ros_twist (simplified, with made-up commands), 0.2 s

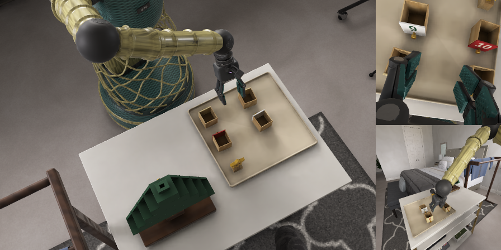R 668 55 103, 43 -12 -90, -26 -96 0, 66. Base. Camera 1206 -472 1491, -36 21 -91, 62 78 -6

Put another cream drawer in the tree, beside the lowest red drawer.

twist: {linear: {x: -0.063, y: 0.201, z: -0.019}, angular: {x: 0.01, y: 0.01, z: -0.01}}
gripper: {position: 0.066}
cmd_vel: {linear: {x: 0.000, y: 0.000}, angular: {z: 0.00}}
